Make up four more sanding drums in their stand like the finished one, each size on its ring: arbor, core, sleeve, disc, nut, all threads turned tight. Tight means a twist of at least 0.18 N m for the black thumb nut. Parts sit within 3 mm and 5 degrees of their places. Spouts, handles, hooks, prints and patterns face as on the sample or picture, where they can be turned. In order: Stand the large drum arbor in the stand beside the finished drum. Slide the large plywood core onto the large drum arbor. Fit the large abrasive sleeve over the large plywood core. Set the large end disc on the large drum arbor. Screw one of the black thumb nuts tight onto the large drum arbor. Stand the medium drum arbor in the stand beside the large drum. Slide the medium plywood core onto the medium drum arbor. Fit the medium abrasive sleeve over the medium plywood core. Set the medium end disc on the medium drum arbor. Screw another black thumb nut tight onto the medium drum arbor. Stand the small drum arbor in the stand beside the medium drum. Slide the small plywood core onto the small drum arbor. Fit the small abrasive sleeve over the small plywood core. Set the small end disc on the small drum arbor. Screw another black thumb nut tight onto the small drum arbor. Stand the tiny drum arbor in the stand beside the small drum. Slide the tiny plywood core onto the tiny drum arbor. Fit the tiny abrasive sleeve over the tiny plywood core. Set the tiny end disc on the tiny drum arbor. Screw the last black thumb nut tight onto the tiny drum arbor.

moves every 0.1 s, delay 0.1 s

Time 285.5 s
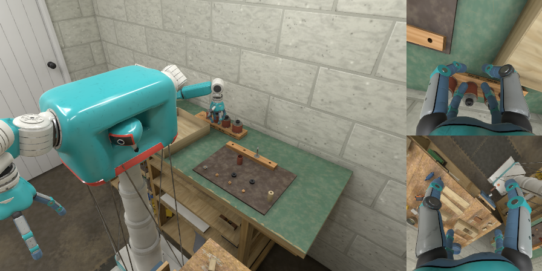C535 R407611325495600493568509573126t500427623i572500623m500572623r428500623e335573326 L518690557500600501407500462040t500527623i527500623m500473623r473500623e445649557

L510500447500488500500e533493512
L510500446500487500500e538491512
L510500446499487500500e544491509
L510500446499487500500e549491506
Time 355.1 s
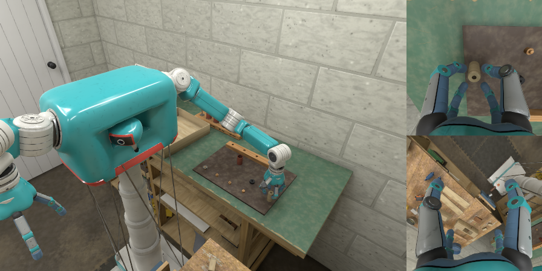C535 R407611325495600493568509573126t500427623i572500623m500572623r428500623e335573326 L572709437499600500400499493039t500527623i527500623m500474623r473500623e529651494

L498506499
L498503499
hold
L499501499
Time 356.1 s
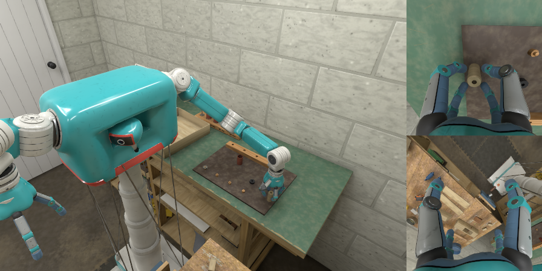C535 R407611325495600493568509573126t500427623i572500623m500572623r428500623e335573326 L572712437500600500400500493039t500526623i527500623m500474623r474500623e528652493

Lt500494500i496500501m500506500r505500500
Lt500495500i496500501m500506500r505500500
Lt500494500i495500500m500506500r505500500
Lt500494500i494500500m500506500r506500500
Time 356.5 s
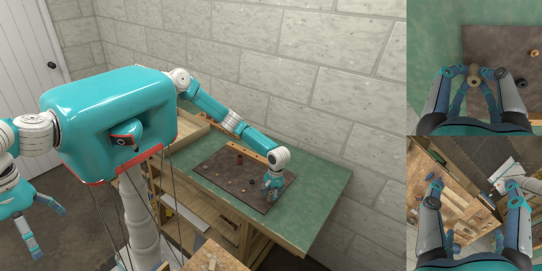C535 R407611325495600493568509573126t500427623i572500623m500572623r428500623e335573326 L572712437500600500400500493023t500518623i522500624m500481624r480500623e528652493

Lt500500499i494500499m500501499r506500499
Li494500500r501500500
Lt500494498i495500498m500508497r505500498
Lt500489496i490500495m500515494r512500494
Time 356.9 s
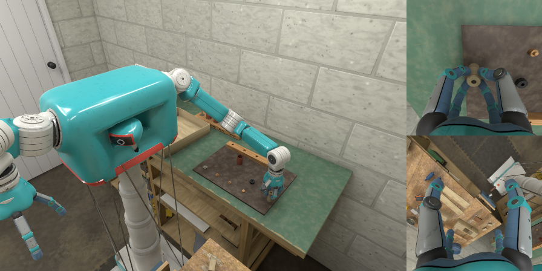C535 R407611325495600493568509573126t500427623i572500623m500572623r428500623e335573326 L572711437500600500400500493022t500517623i517500624m500481624r482500624e528652493

Lt500486495i486500492m500519492r517500492
L498494500t500489495i488500494m500516493r514500493
L497482502
L494470509
L489464521
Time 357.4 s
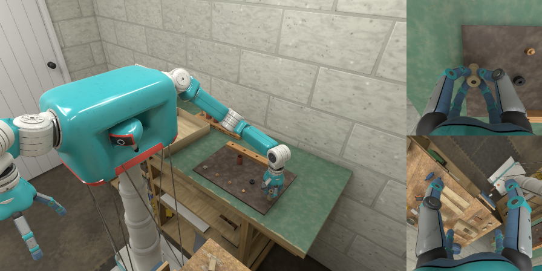C535 R407611325495600493568509573126t500427623i572500623m500572623r428500623e335573326 L572708438500600500400500493019t500515624i516500623m500483624r484500623e529651495

L484466532
L480474541t500488494i486500493m500518491r516500492
L478483546t500487493i485500492m500519490r517500491
L477490548t500486493i484500491m500520489r518500490
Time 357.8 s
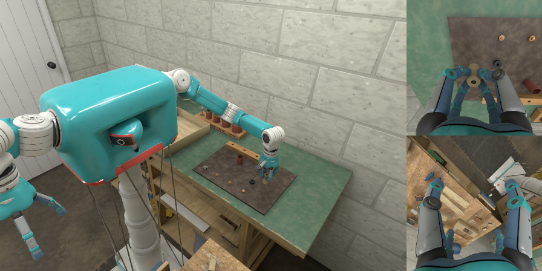C535 R407611325495600493568509573126t500427623i572500623m500572623r428500623e335573325 L566694451500600500400500493019t500515624i516500623m500483624r484500623e528649510

L477494548
L477496548m499520490
L477496548
L477496548
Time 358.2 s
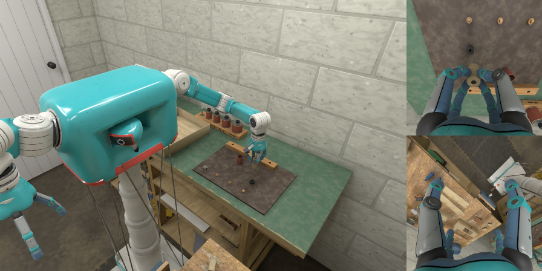C535 R407611325495600493568509573126t500427623i572500623m500572623r428500623e335573325 L557690473500600500400500493018t500515624i516500623m500483624r484500623e519646533

L477497548
L477497548
L477497548
L477497549
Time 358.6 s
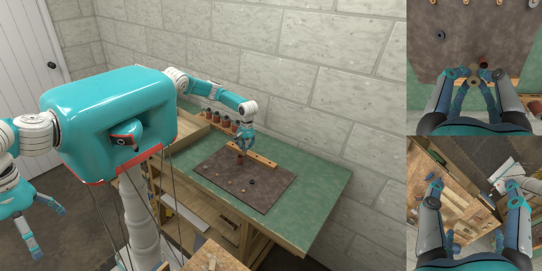C535 R407611325495600493568509573126t500427623i572500623m500572623r428500623e335573325 L547688495500600500400500493018t500515624i516500623m500483624r484500623e505638553

L477497549500500501500
L477497549
L477498549
L477498550
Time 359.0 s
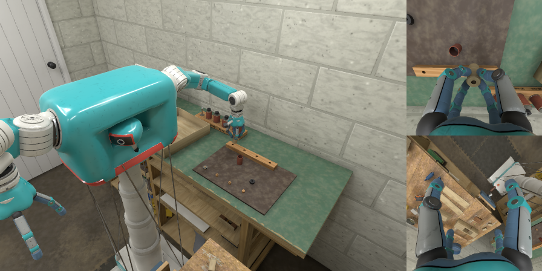C535 R407611325495600493568509573126t500427623i572500623m500572623r428500623e335573325 L538686517500600499400500493018t500515624i516500623m500483624r484500623e486629567

L477497550e452495509
L478496549e453510500
L478497549e456522492
L478497548e464519491
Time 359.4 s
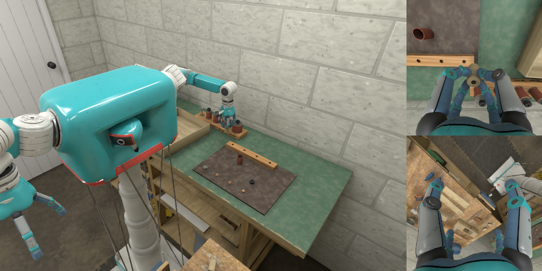C535 R407611325495600493568509573126t500427623i572500623m500572623r428500623e335573325 L529685540500600500400500493018t500515624i516500623m500483624r484500623e462627571

L478497548e472514491
L478497549e478507493
L478497549501501500500e485508493
L478497549e491503497
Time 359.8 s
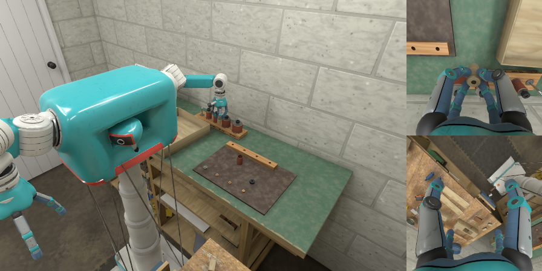C535 R407611325495600493568509573126t500427623i572500623m500572623r428500623e335573326 L519683562499600500400499492018t500515624i516500623m500483624r484500623e445632567

L478497548m499520490e497503498
L478496549m499520490e503503499
L478497548m499520490e506498503
L479497548m499520490e512499505
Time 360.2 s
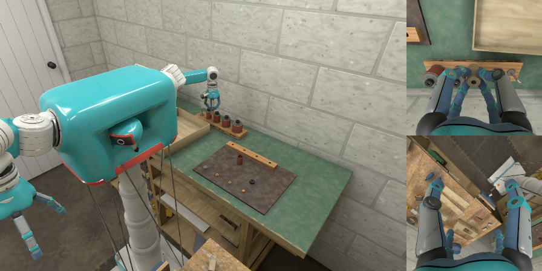C535 R407611325495600493568509573126t500427623i572500623m500572623r428500623e335573326 L511682582499600500400499493018t500515624i516500623m500483624r484500623e437633564

L479498549m499520490e517502505
L479500548m499520490e520497508
L480504545m498520490e523494510
L481508541501500500500m498520490e528500508
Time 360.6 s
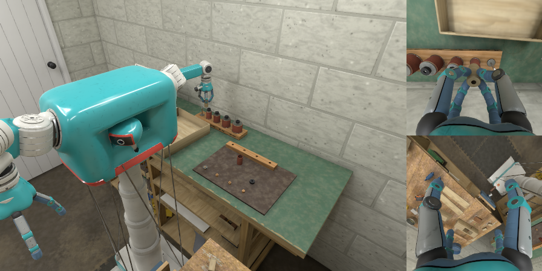C535 R407611325495600493568509573126t500427623i572500623m500572623r428500623e335573326 L500681607499600499400499493018t500515624i516500623m500483624r484500623e437631565

L486511529m498520490e531507506
L493513514m498520490
L497511504m498520490
L498508499m498520490
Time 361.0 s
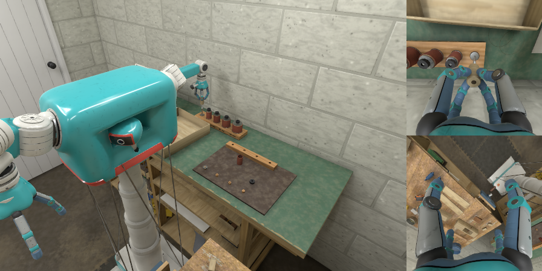C535 R407611326495600493568509573126t500427623i572500623m500572623r428500623e335573326 L495685621499600500400499493018t500515624i516500623m500483624r484500623e441632566

L499505498m498520490
L499503498m498520490
Lm498520490
Lm498520490
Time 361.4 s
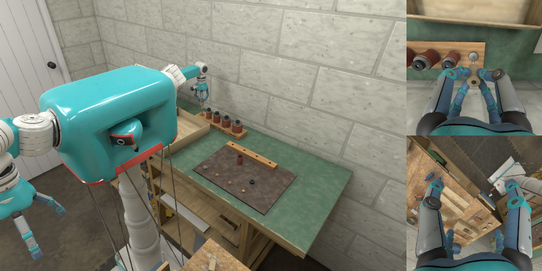C535 R407611325495600493568509573126t500427623i572500623m500572623r428500623e335573326 L494687621499600500400499493018t500515624i516500623m500483624r484500623e442633566

Lm498520490
Lm498520490
Lm498520490
Lm498520490
Lm498520490
Lm498520490
Lm498520490
Lm498520490
Lm498520490
L500501497m498520490
Lm498520490
Lm498520490
L499500497m498520490
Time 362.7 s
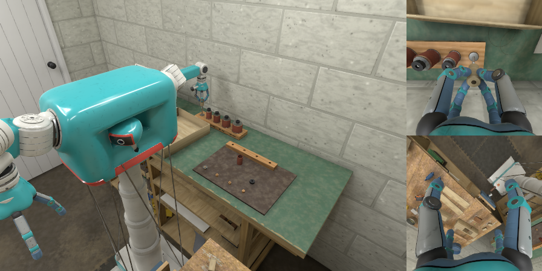C535 R407611325495600493568509573126t500427623i572500623m500572623r428500623e335573326 L495688621499600500400499493018t500515624i516500623m500483624r484500623e442633566

Lm498520490
Lm498520490
L499501497m497520490
L499502496m497520490
L499503497m497520490
L499503498m497520490
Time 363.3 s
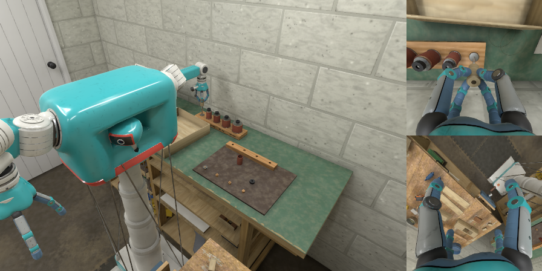C535 R407611325495600493568509573126t500427623i572500623m500572623r428500623e335573326 L494688621499600500400499493018t500515624i516500623m500483624r484500623e442633565

L499504497t499487493m497520490
L499504497t499487493m497520490
L499504498t499487493m497519490
L499503498t499487493m497519490
